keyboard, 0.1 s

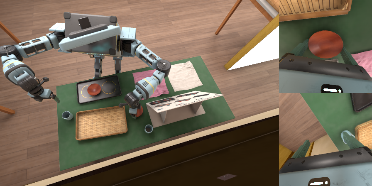R -565 868 315, -1 99 -11, 100 1 -5, 110. L 17 978 291, 15 99 -2, 15 0 99, 103. Base. Camera 999, 4 91 40, 100 -4 0

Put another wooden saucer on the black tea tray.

L> a2 r13 w2 x21
